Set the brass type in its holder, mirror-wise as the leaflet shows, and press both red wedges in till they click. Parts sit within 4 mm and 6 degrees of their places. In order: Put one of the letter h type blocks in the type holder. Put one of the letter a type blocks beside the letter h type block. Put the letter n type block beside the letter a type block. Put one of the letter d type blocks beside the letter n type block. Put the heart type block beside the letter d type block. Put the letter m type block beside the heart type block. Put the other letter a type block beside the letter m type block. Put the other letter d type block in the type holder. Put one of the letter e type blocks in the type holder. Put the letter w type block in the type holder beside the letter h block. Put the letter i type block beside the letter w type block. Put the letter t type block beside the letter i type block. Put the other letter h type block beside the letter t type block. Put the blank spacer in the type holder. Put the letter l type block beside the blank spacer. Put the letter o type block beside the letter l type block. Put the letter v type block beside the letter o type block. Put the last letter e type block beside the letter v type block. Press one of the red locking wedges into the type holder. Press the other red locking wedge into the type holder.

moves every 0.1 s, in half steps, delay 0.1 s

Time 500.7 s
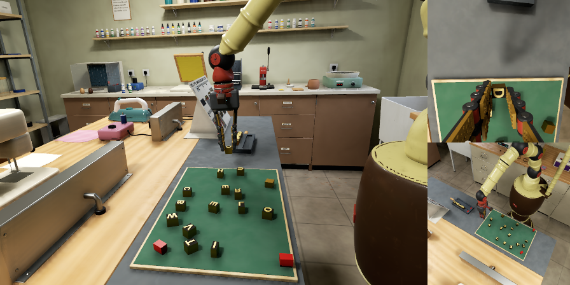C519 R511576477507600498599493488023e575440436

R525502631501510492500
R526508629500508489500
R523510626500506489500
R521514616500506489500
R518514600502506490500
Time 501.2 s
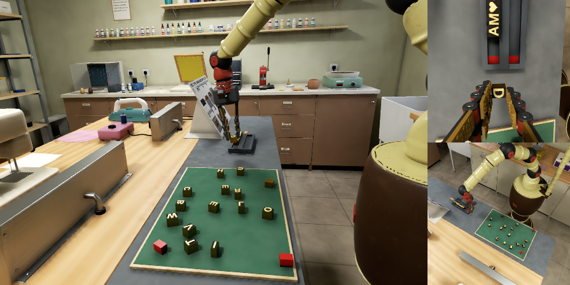C519 R517578510515599495597484480023e572453455

R515512571501502492500
R510508540502500494500
R503502514
hold
hold
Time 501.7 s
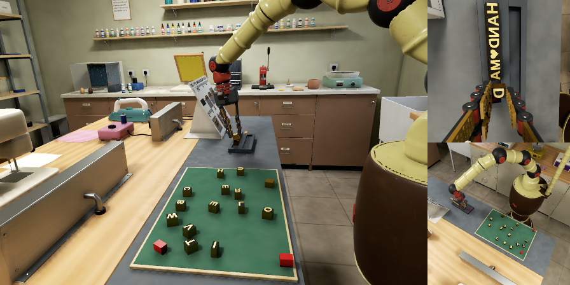C519 R520581524521598495595479479023e570460462

hold
R501498498
hold
hold
R500496496
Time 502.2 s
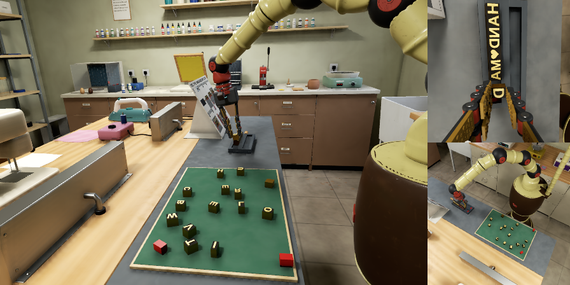C519 R520581524521598495595479479023e570460462

hold
hold
hold
R501506496
R501516496500502500500
R501520496
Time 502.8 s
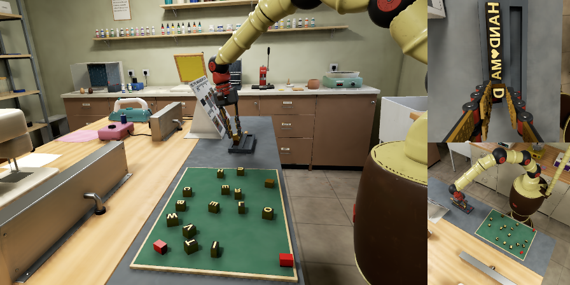C519 R520582524520598495595479479023e570460462

R499516497
R501512498
R501506498
R499502497501500503500
R497500497502500505500
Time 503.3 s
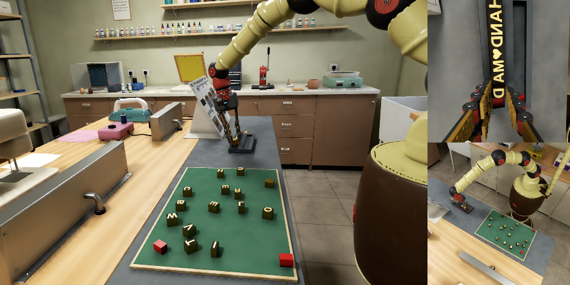C519 R520587524521598495595479478023e569463463

R501502496503500514500
R505502498506500522500
R509504499507500526500
R508502501505500526500
R508502501502500516500
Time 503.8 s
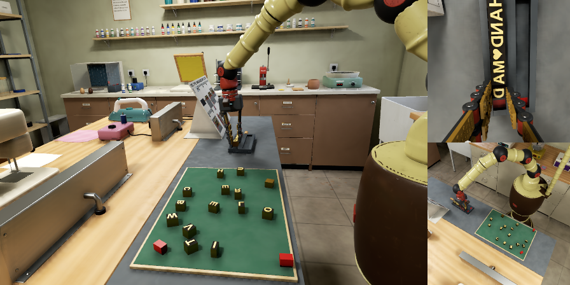C519 R521589524507600499597493478023e574457461

R505498504
hold
hold
hold
R501500496502500501515
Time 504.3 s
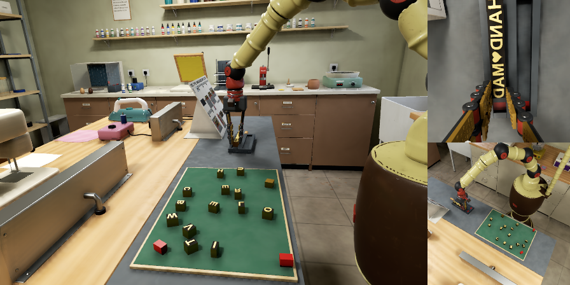C519 R521589525500600499597500478023e577455462

R501500496500500500508
R501500496500500500500
hold
hold
R503496499
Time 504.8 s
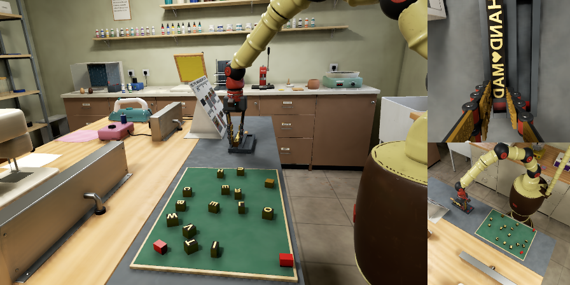C519 R521589525500600500597500478026e577456462

hold
hold
hold
hold
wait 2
R501496496
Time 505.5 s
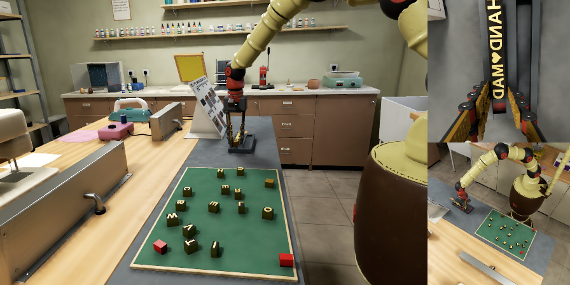C519 R522589525500600500597500478032e577455462

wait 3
R501486496
R501476496
R499464497
R500458496500500500504
R498456484500502500500
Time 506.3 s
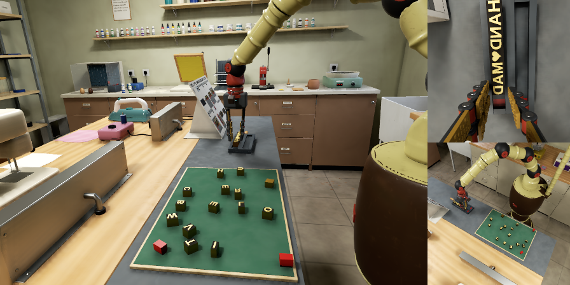C519 R521584524500600500597500478032e579452460

R496460466500504500500
R490466434500506500500
R485474403500510500500
R478480377500512500500
R477486364500514500500
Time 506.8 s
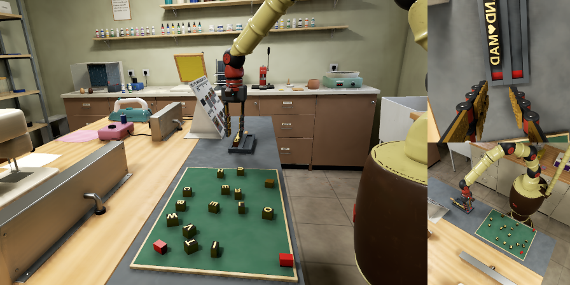C519 R519577509500600500596500472036e580445451

R475492359498514499500
R475498359498512499500
R475498359498510499500
R475498359498510499500
R475496359498510499500
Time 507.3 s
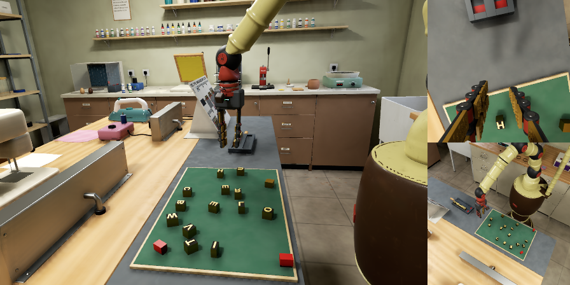C519 R511576469500600501592500461036e579435429

R476498359497508501500
R476500359497508501500
R476504359497508501500
R474508360
R475512363496506499500
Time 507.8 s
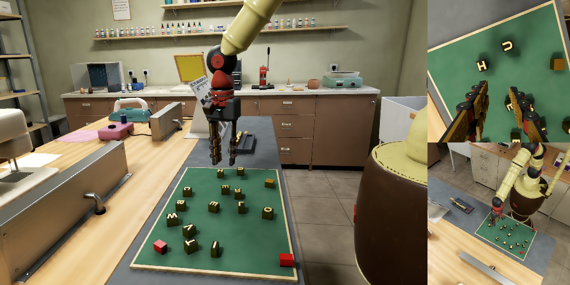C519 R505577436500600501589501455036e577433416

R479514375
R483516392497504501500
R488514422497504501500
R493512452
R497506480
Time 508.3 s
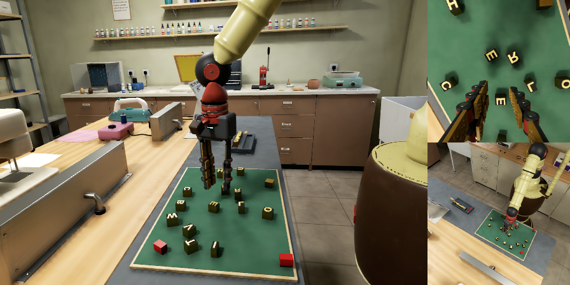C519 R499581409501600501588500452036e572435403

hold
hold
hold
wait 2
R503498503
hold
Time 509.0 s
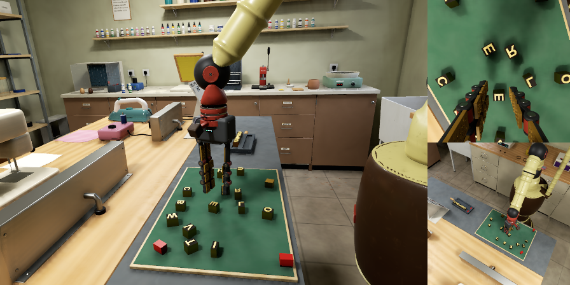C519 R499582407500600500588500452036e571435402

R503496503
hold
hold
hold
R497502490
R492508477
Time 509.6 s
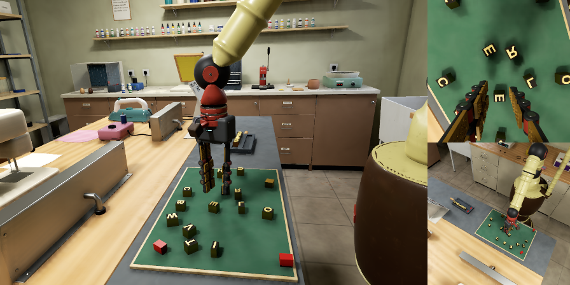C519 R499582408500600500588500452036e571435402

R490514472
R490520477
R496524488
R500524496499500502482
R502518501
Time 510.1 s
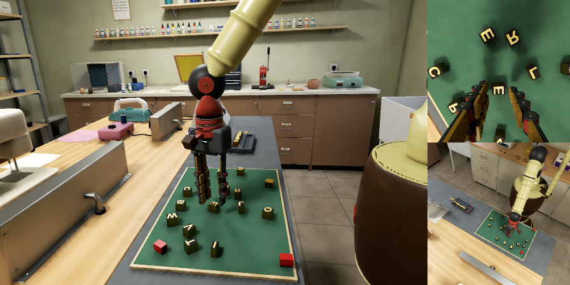C519 R496588402500600500588500452036e567440400

R502510501
hold
hold
hold
hold
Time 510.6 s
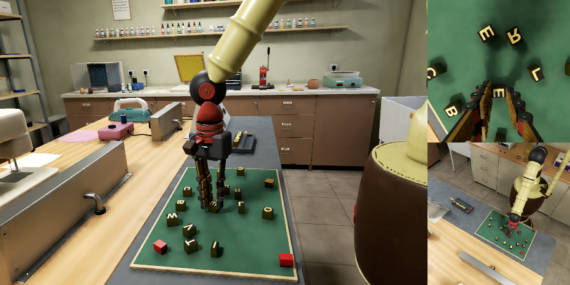C519 R496590402500600500588500452024e566441400

hold
R504486501
R504474501
R502458501
R504450501
R505452515
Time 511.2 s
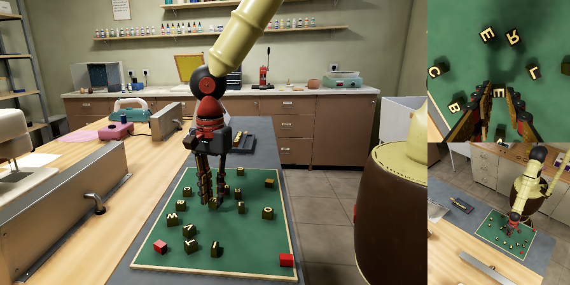C519 R496586402500600500588500452023e568438400

R509462532
R515474564498498499500
R519478594500496500500
R525484622501494498500
R528488636501494498500
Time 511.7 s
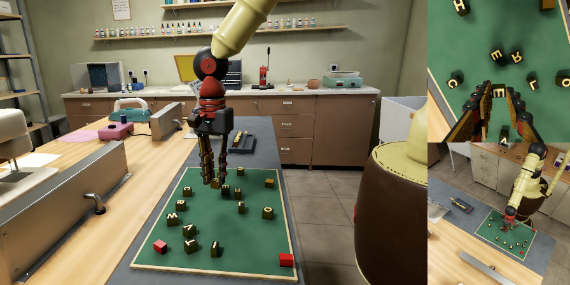C519 R498577414500600499588500453023e574434405

R528492640500494496500
R528494640500492496500
R528496640500492496500
R530498641500492496500
R530498641500492494500
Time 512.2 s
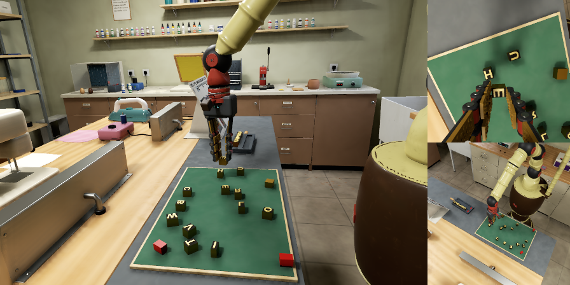C519 R506576454503600497591496459023e575436425

R529496643499490491500
R529498643499488491500
R529504643499488491500
R528508640499488491500
R529510639500488489500
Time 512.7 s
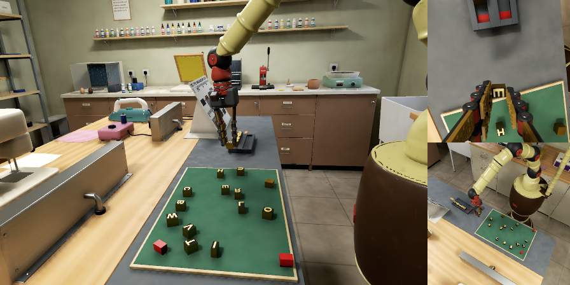C519 R513577490511599495594488468023e573445445

R527514627500486489500
R523514610500488489500
R516514578500490494500
R509510547501494496500
R504504517
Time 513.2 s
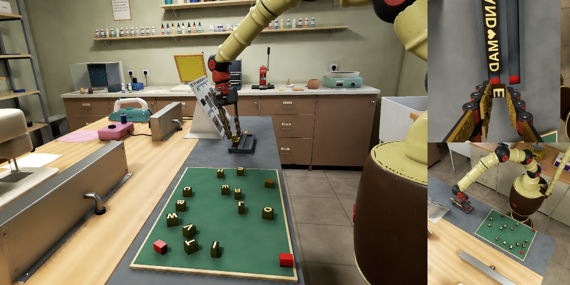C519 R519581518519598494595480478023e570457459

R501498503
hold
hold
R501496498
hold
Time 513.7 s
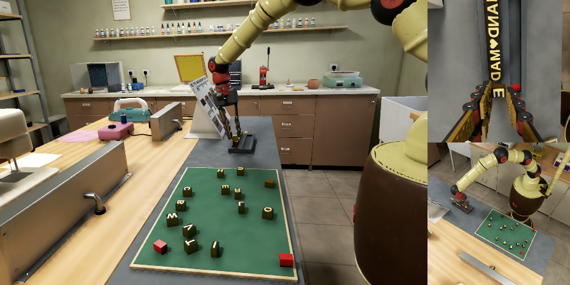C519 R519581520520598495595480478023e570458460

hold
R500494494
hold
hold
hold
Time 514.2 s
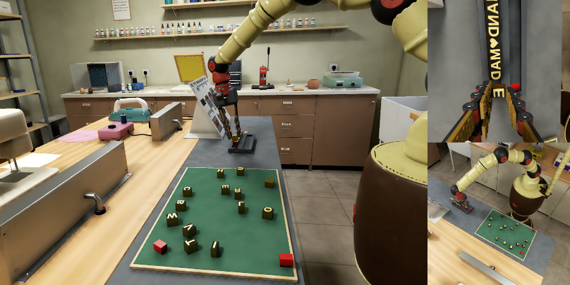C519 R519581519520598495595480478023e570458459

hold
R501508498
R500520500
R501524498501498498500
R501518498
R501510498
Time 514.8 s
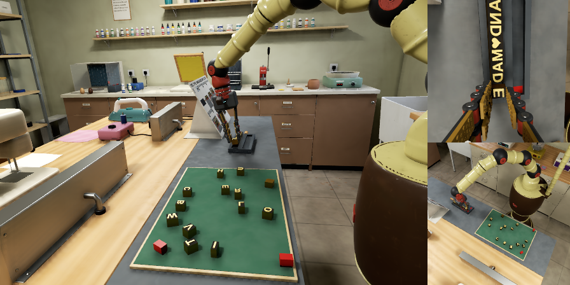C519 R519586520521598495595479479023e569460460

R501506498
R498502499501500503500
R496502499501500507500
R501500498503502514500
R503502497504500521500
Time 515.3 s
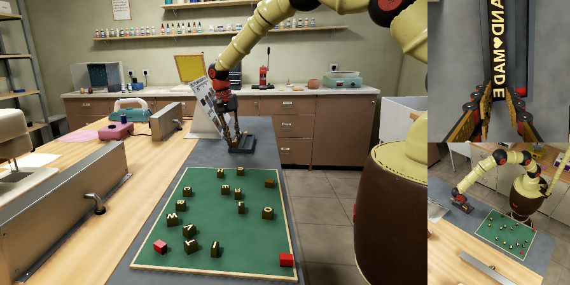C519 R519588520517599496596483478023e570460461

R507504499507500526500
R509504499507500526500
R506502502504500517500
R503500503
R502500501
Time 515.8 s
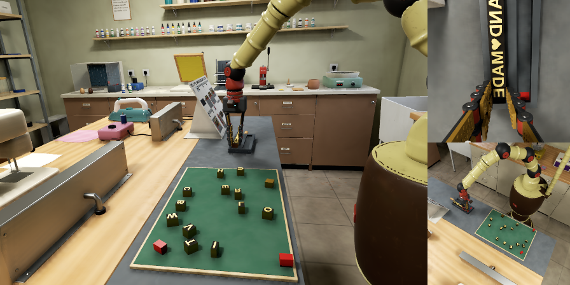C519 R520589520500600500598500478023e576454459

hold
hold
R503500499500500500514
R503500499500500500508
hold
hold
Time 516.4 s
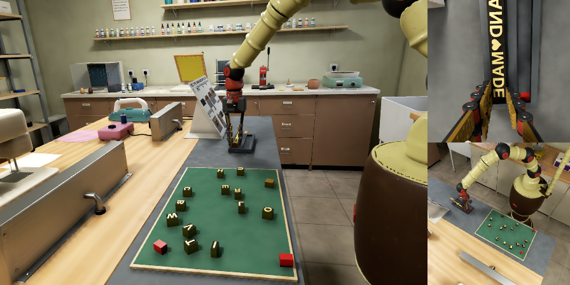C519 R520589520500600500598500478025e577454459

hold
hold
hold
hold
hold
R501488498
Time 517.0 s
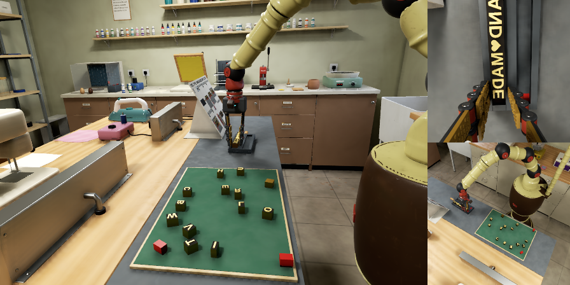C519 R520589520500600500598500478032e577454459

R501478498
R501464498
R500458494500500500504
R495454485500494500500
R489460468500488500500
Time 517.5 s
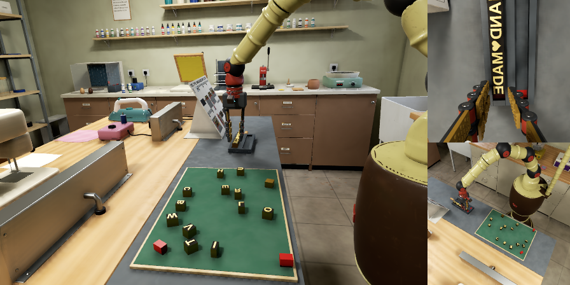C519 R520583520500600500598500478032e578450457

R476466441500476500500
R465472415500466500500
R456480390500456500500
R450488377500448500500
R448492372500444500500
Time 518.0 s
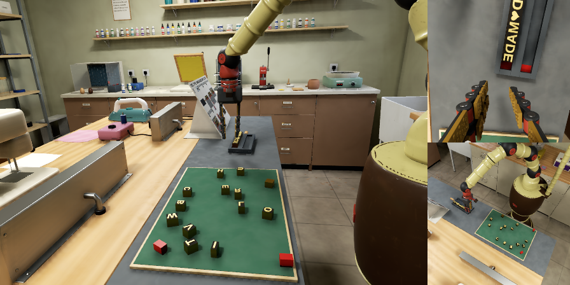C519 R512576500500600500600500507036e576443444

R448496372499444502500
R450498372497444501500
R449498374497444501500
R447496373498444499500
R447496373497444501500
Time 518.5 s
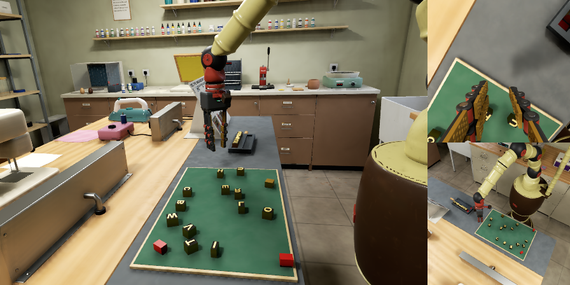C519 R499576471500600501587499550036e572440431

R447496373497444501500
R449496374497442501500
R449496374497442501500
R448496376497444501500
R448500376497444501500
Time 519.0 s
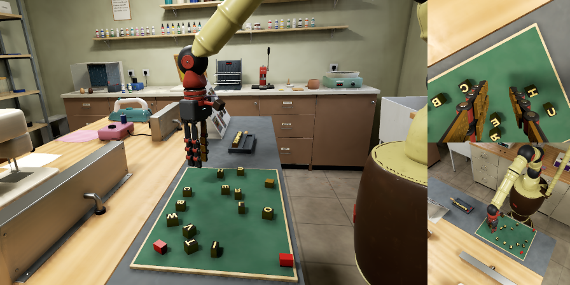C519 R485576438501600501551499586036e565440416

R449504374497444501500
R447508373497446501500
R450512377497448501500
R455514387499452502500
R461514403499458504500
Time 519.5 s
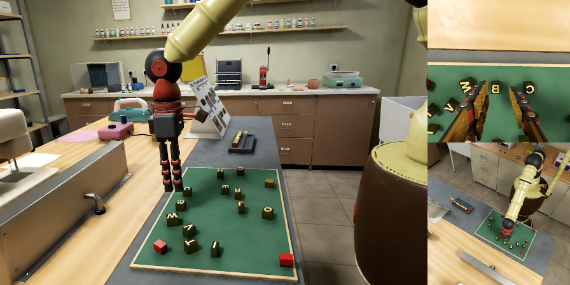C519 R470579402501600501500499600036e554448398

R474512431497470503500
R484510459497482501500
R493504484497492501500
hold
hold
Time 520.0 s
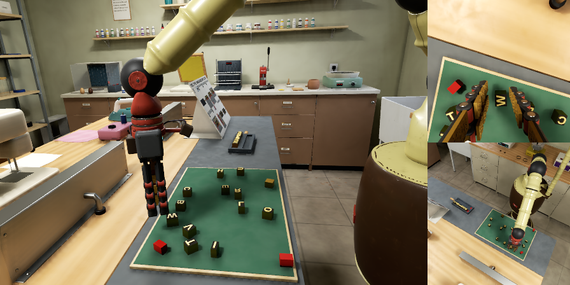C519 R464582389501600500480500598036e551451393

hold
hold
hold
hold
R503496503
hold
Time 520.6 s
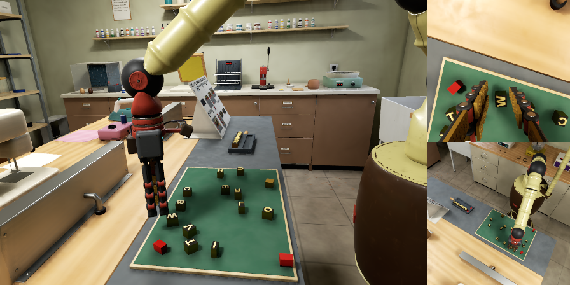C519 R464582389500600500480500598036e551451393

hold
R504496501
hold
R511498504
R525504508
R535510510
R537516510
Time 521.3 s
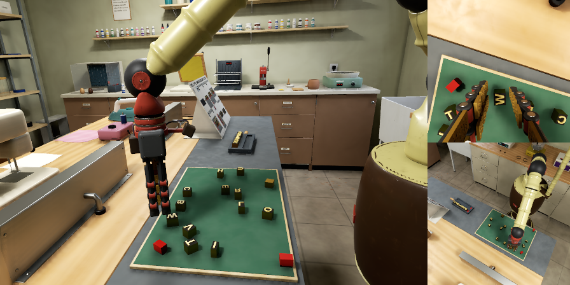C519 R466582390500600500480500598036e552450394

R525518508
R516524504
R506524500500500500482
R504516500
hold
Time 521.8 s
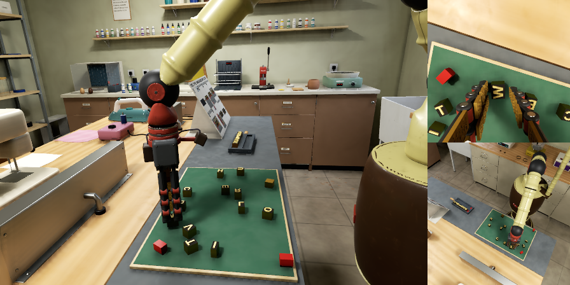C519 R471589391500600500480500598036e552451394

R504496501
hold
hold
hold
hold
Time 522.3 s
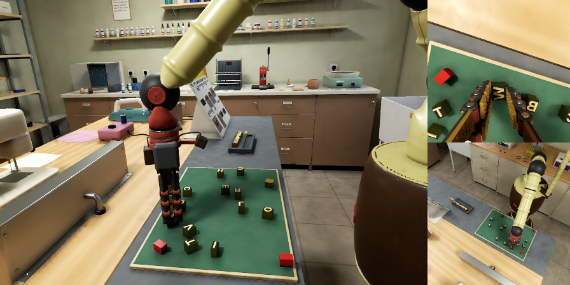C519 R471589391500600500480500598024e552451394

hold
R502488501
R502476501
R502458501
R506448502500502500500
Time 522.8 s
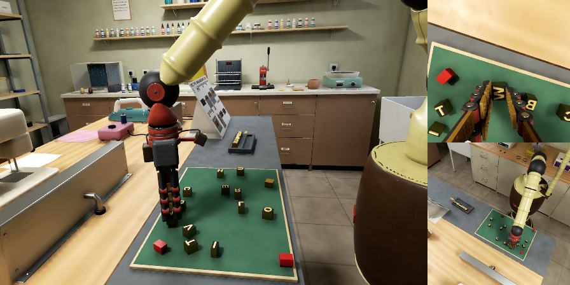C519 R471587391500600500480500598024e553450394

R509450514500506500500
R516460530500510500500
R526472560501520498500
R536476588501530498500
R546484611500538500500
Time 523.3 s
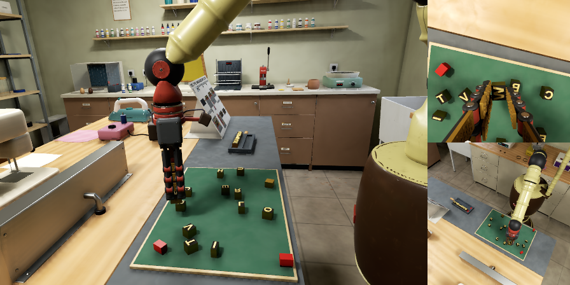C519 R475577400500600500491500600024e559444397

R552488624502544501500
R556492630503546499500
R555494632503548497500
R556496630505548498500
R556498630505548498500
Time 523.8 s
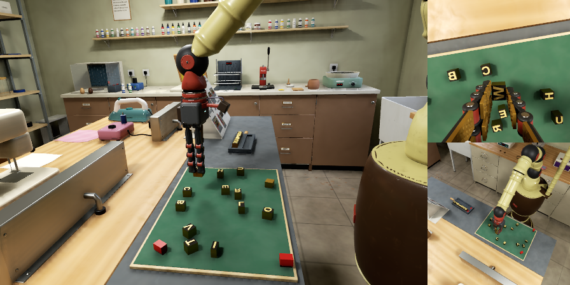C519 R488576432501600500531500595024e566439412

R556496630505548498500
R555496632505548498500
R555496632505550498500
R555496632506550496500
R555496632504548495500
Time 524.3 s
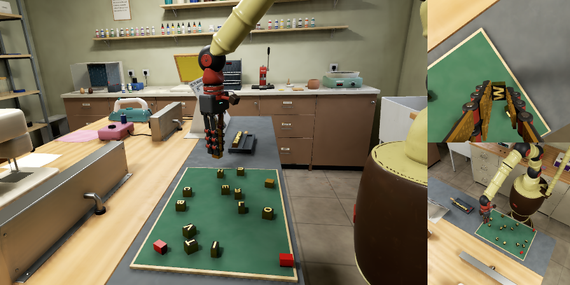C519 R502576466502600502568496573024e572438426

R553496631504548495500
R555496632505548493500
R555496632507546494500
R553496631505546493500
R554496629505546493500
